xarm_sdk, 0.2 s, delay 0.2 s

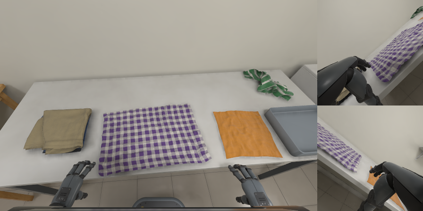R 225 -317 864, 42 1 -91, 91 4 42, 96, tips 17 -13 122, 29 107 123, 6 107 125, -18 107 121. L 239 292 869, 42 -2 -91, -90 7 -42, 96, tips 17 13 122, 29 -106 123, 6 -107 124, -18 -107 121. Base. Head 0 52. Camera 125 0 1503, 62 0 -78, 0 -100 0
right.set_servo_cartesian([225.5, -317.2, 863.8, 155.3, 0.5, 92.4])
right.set_gripper_position(850)
right.move_thumb(17.0, -13.1, 121.8)
right.move_index(29.1, 106.6, 123.2)
right.move_middle(5.6, 106.9, 124.8)
right.move_ring(-18.0, 107.5, 120.8)
left.set_servo_cartesian([238.9, 292.4, 869.2, -155.1, 0.9, -94.1])
left.set_gripper_position(850)
left.move_thumb(17.0, 13.0, 121.8)
left.move_index(29.1, -106.2, 123.1)
left.move_middle(5.6, -107.5, 124.5)
left.move_ring(-18.0, -106.9, 121.4)
base.move(0.0, 0.0, 0.0)
head.move(0.0, 51.7)

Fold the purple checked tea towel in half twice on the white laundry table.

right.set_servo_cartesian([225.0, -317.9, 863.7, 155.2, 0.5, 92.4])
right.move_thumb(16.8, -13.1, 121.9)
right.move_index(28.8, 107.2, 123.3)
right.move_middle(5.6, 106.7, 124.8)
right.move_ring(-18.5, 107.2, 120.8)
left.set_servo_cartesian([239.8, 291.4, 869.1, -155.2, 0.9, -94.1])
left.move_thumb(16.6, 12.6, 122.3)
left.move_index(28.7, -106.0, 123.1)
left.move_middle(5.6, -107.2, 124.5)
left.move_ring(-18.0, -106.8, 121.5)
base.move(0.0, 0.0, -10.7)
head.move(-0.2, 51.7)
